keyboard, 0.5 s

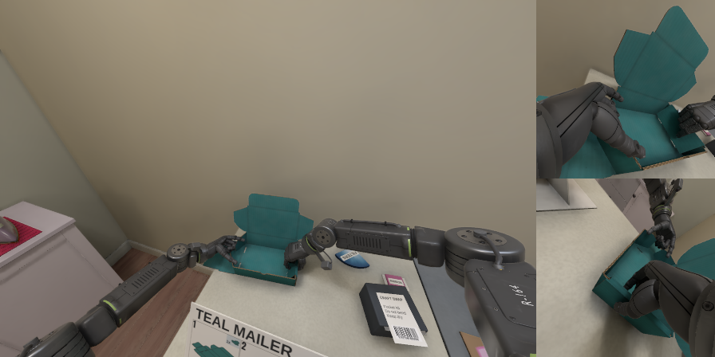R 92 607 349, 9 100 -1, -99 9 14, 11, tips 12 24 105, 13 57 106, 5 37 62, -8 34 55, -18 33 49. L -107 584 403, 93 32 -18, -16 -9 -98, 58, tips 9 8 103, 13 -87 103, 5 -37 63, -8 -34 55, -18 -33 50. Base. Camera 1450, 0 55 83, 100 0 0

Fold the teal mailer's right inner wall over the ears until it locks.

R> x3 L> d3 r1 w6 i5 e1 l1 z8 thumb 5 -3 1 index 2 6 3
